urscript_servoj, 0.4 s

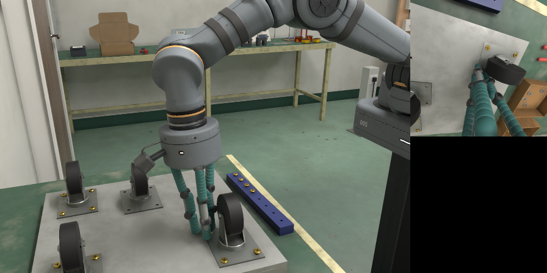R joints -49 52 54 67 -18 76 96, 605 118 826, -10 6 -99, -85 52 12, 20. Torso joints 695. Base. Camera 754 651 1215, -26 -90 -36, -96 29 -2
servoj([-0.8604, 0.9023, 0.9512, 1.1655, -0.3064, 1.3277, 1.6755])
rq_move(216)
set_torso([0.695])
set_base([0.000, 0.000, 0.0000])

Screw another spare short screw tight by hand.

servoj([-0.7723, 0.7234, 0.9333, 1.2050, -0.3912, 1.3184, 1.0552])
set_base([0.000, 0.000, -0.0004])
